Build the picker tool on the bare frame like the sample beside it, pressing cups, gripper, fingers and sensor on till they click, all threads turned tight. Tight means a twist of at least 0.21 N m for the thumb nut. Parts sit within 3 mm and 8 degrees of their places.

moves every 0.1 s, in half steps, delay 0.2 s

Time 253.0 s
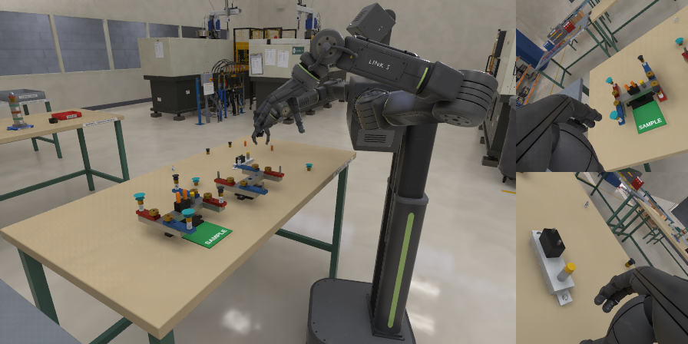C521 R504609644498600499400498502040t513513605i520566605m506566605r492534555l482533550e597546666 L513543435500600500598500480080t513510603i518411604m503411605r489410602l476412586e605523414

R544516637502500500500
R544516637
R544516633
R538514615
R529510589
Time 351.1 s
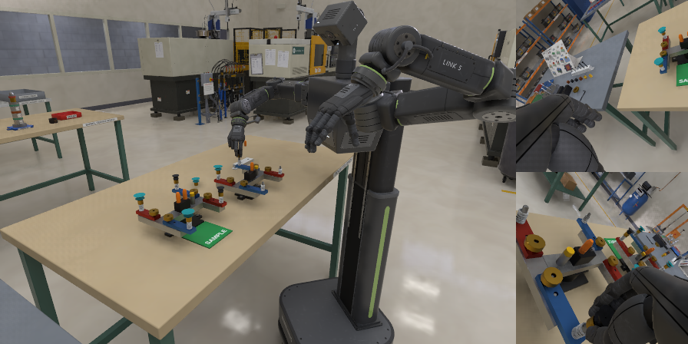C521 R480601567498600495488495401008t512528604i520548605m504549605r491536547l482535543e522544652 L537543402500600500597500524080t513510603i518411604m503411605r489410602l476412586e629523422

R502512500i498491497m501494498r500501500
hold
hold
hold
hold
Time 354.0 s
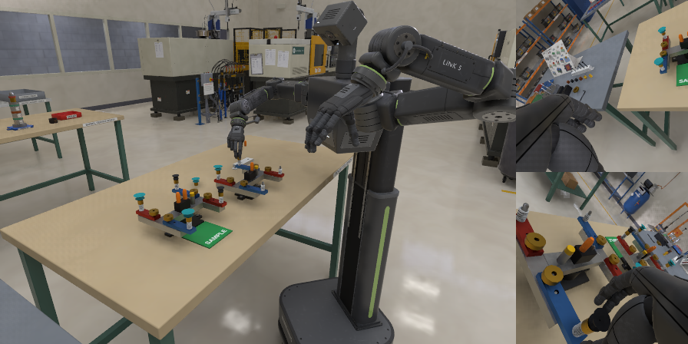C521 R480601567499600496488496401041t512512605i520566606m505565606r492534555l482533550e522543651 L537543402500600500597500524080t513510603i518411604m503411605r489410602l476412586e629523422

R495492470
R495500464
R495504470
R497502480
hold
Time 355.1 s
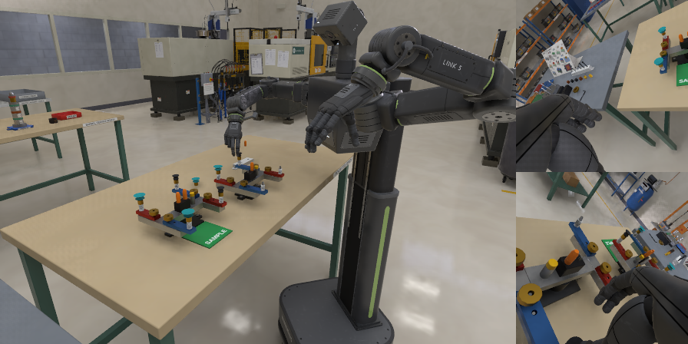C521 R478596559500600500488500401041t512512605i520566606m505566606r492534555l482533550e514543647 L537543402500600500597500524080t513510603i518411604m503411605r489410602l476412586e629523422

R502516502
R502520502t500501500
R502522502
hold
Rt502502500
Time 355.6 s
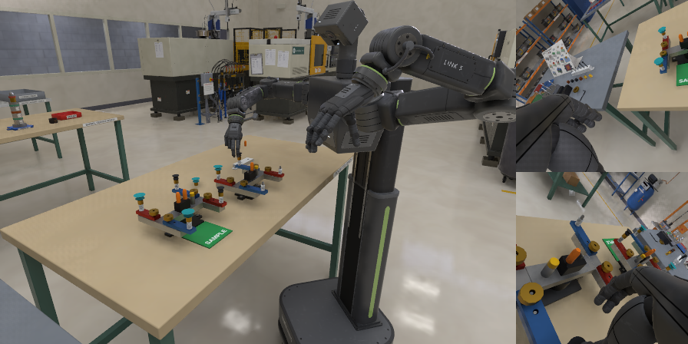C521 R478597559500600500488500401041t512512604i520566606m505566606r492534555l482533550e514543647 L538543402500600500597500524080t513510603i518411604m503411605r489410602l476412586e629523422

hold
Rt503504500
hold
Rt503504501
R500518502t504504501
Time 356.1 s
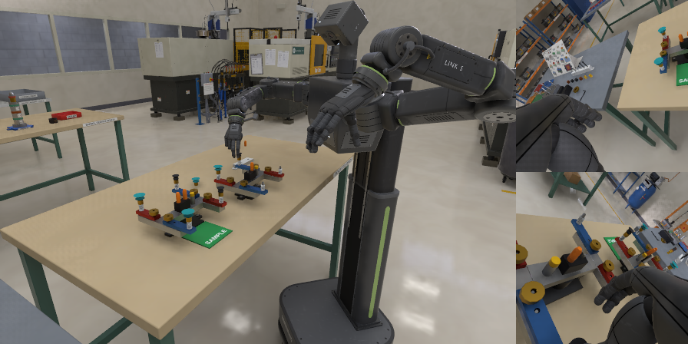C521 R478597559500600502488502401042t511511604i520566606m505566606r492534555l482533550e513543646 L538543402500600500597500524080t513510603i518411604m503411605r489410602l476412586e629523422

Rt504504501
R498496502498500500500t504502501i500502499m500502499
R500486504496500500500
R498472510494502500500t504500501i500501500m500502500
R499458526494506500500t500498500
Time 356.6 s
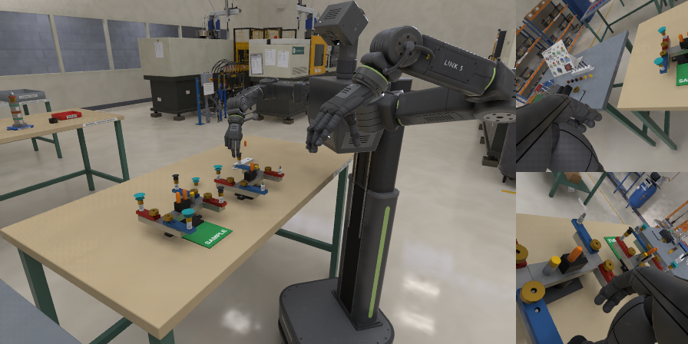C521 R478597559500600502488502401041t513513604i520567605m505566605r492534555l482533550e513543646 L538543402500600500597500524080t513510603i518411604m503411605r489410602l476412586e629523422

R496460554498514500500t498498500
R491480588498526500500t498498500
R486504615500534500500
R482522629500540500500
R482528633500540500500
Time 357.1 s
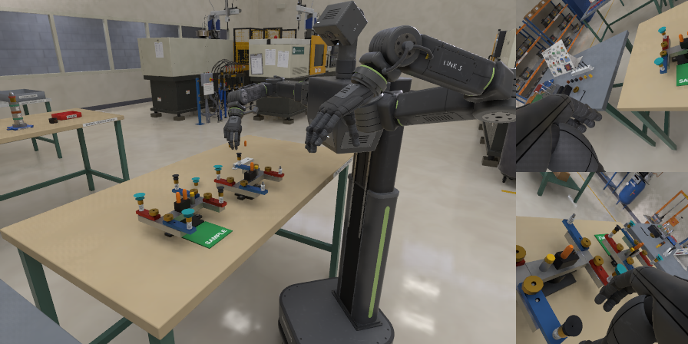C521 R476591569500600499479499402043t513512605i520567605m505568605r492534555l482533550e521542651 L537543402500600500597500524080t513510603i518411604m503411605r489410602l476412586e629523422

R480530633500540500500
R480530633500540500500
R480532633500540500500e572504514 Le500500500
R482532633500540500500
R480532633502540500500
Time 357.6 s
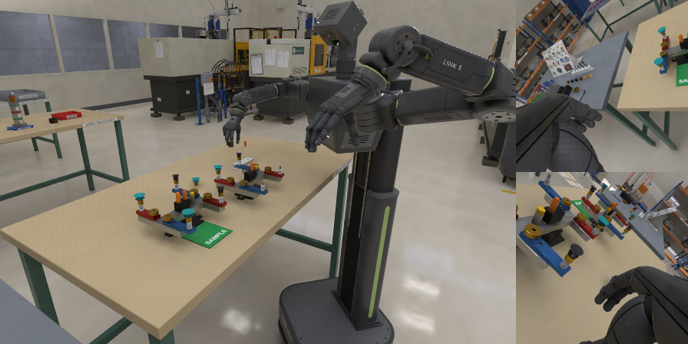C521 R472597596500600499452499412044t513511605i520567605m505568605r492534555l482533550e541542658 L537543402500600500597500524080t513510603i518411604m503411605r489410602l476412586e628523422

R480532633502540500500
R480530633502540498500
R480530633500540500500
R480530633500540500500e516504499
R480532633500540500500e508506500
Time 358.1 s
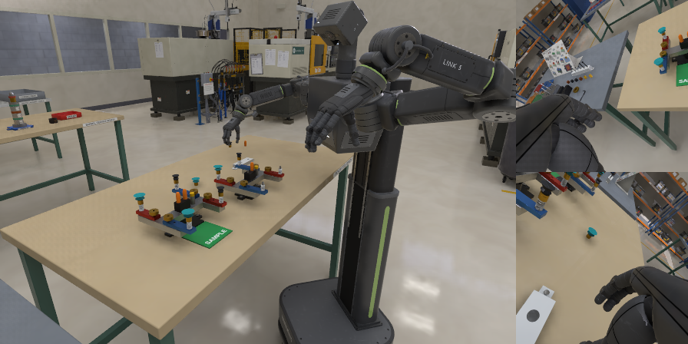C521 R469603622500600498431499428044t513511605i520567605m505568605r492534555l482533550e552542659 L537543402500600500597500524080t513510603i518411604m503411605r489410602l476412586e628523422

R480532633502540500500e498512498
R480530631502540500500
R480530631502540500500
R478532631502542500500
R478530633502542500500
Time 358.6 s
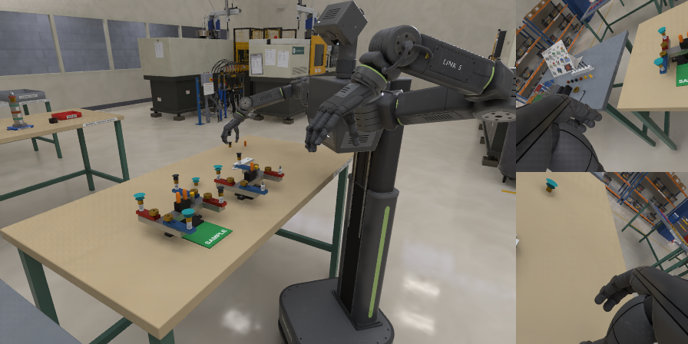C521 R464610652500600498412499453044t513511605i520567605m505568605r492534555l482533550e553544659 L537543402500600500597500524080t513510603i518411604m503411605r489410602l476412586e629523422

R478530631502540498500
R478532631500540498500
R480530621500538500500
R481522603502532500500
R484514573504522500500
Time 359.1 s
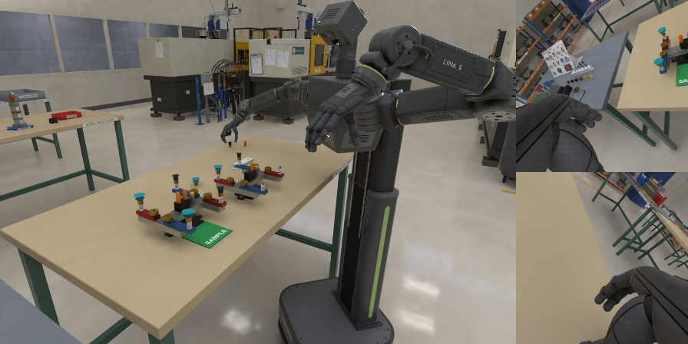C521 R460617680501600497402500481044t513511605i520567605m505568605r492534555l482533550e545545658 L537543402500600500597500524080t513510603i518411604m503411605r489410602l476412586e629523422

R489506540504512500500
hold
hold
hold
hold
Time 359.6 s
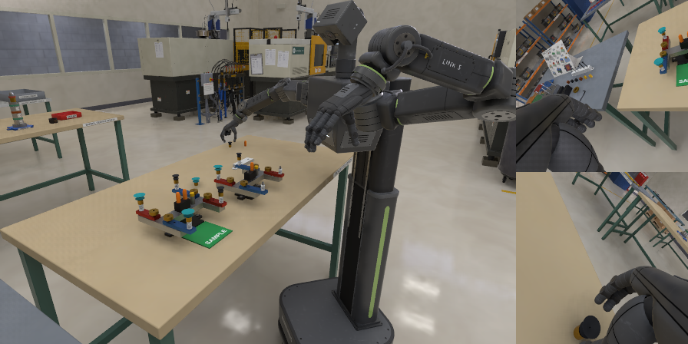C521 R458620692501600498400501493044t513511605i520567605m505568605r492534555l482533550e534546656 L537543402500600500597500524080t513510603i518411604m503411605r489410602l476412586e629523422

hold
hold
hold
R500498496
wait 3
R504508502502500502500t499502500i500498500m500498500
